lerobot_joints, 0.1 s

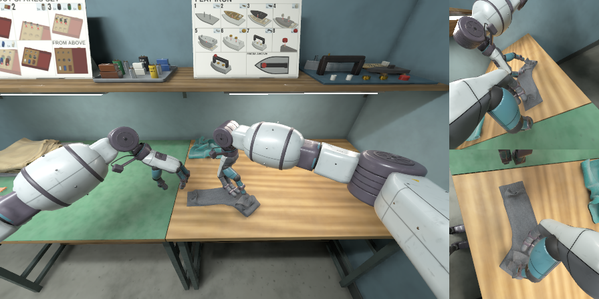R joints 100 24 -84 85 77 -98 15, 677 -56 841, -52 -53 -67, 47 48 -74, 37, tips 21 30 153, 30 86 154, 6 87 154. L joints 73 52 -46 102 93 -72 -46, 680 207 879, 1 -3 -100, -15 99 -3, 44, tips 21 -26 153, 30 -91 155, 6 -90 155. Torso joints 435. Base. Head 0 37. Camera 224 1 1402, 80 0 -60, 0 -100 0
{"right_j1.pos": 100.0, "right_j2.pos": 24.3, "right_j3.pos": -83.6, "right_j4.pos": 85.3, "right_j5.pos": 76.8, "right_j6.pos": -98.2, "right_j7.pos": 15.2, "right_grip.pos": 31, "right_thumb_x.pos": 21.2, "right_thumb_y.pos": 29.6, "right_thumb_z.pos": 152.9, "right_index_x.pos": 29.9, "right_index_y.pos": 86.4, "right_index_z.pos": 154.2, "right_middle_x.pos": 5.6, "right_middle_y.pos": 86.8, "right_middle_z.pos": 154.2, "left_j1.pos": 73.0, "left_j2.pos": 51.9, "left_j3.pos": -46.4, "left_j4.pos": 102.0, "left_j5.pos": 92.6, "left_j6.pos": -72.1, "left_j7.pos": -45.6, "left_grip.pos": 37, "left_thumb_x.pos": 21.4, "left_thumb_y.pos": -25.7, "left_thumb_z.pos": 153.4, "left_index_x.pos": 30.1, "left_index_y.pos": -90.5, "left_index_z.pos": 154.7, "left_middle_x.pos": 6.0, "left_middle_y.pos": -90.4, "left_middle_z.pos": 154.7, "t1.pos": 434.5, "forward.pos": 0.0, "left.pos": 0.0, "turn_left.pos": 0.0, "pan.pos": 0.0, "tilt.pos": 37.1}

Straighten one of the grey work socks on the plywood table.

{"right_j1.pos": 99.8, "right_j2.pos": 26.5, "right_j3.pos": -81.9, "right_j4.pos": 88.6, "right_j5.pos": 76.1, "right_j6.pos": -95.6, "right_j7.pos": 15.8, "right_grip.pos": 46, "right_thumb_x.pos": 21.2, "right_thumb_y.pos": 19.1, "right_thumb_z.pos": 152.9, "right_index_x.pos": 29.9, "right_index_y.pos": 97.0, "right_index_z.pos": 154.2, "right_middle_x.pos": 5.6, "right_middle_y.pos": 97.3, "right_middle_z.pos": 154.2, "left_j1.pos": 73.0, "left_j2.pos": 51.9, "left_j3.pos": -46.4, "left_j4.pos": 101.9, "left_j5.pos": 92.7, "left_j6.pos": -72.1, "left_j7.pos": -45.7, "left_grip.pos": 38, "left_thumb_x.pos": 21.5, "left_thumb_y.pos": -25.4, "left_thumb_z.pos": 153.4, "left_index_x.pos": 30.1, "left_index_y.pos": -90.6, "left_index_z.pos": 154.7, "left_middle_x.pos": 6.0, "left_middle_y.pos": -90.4, "left_middle_z.pos": 154.7, "t1.pos": 434.5, "forward.pos": -0.1, "left.pos": -0.1, "turn_left.pos": 0.0, "pan.pos": 0.0, "tilt.pos": 37.1}
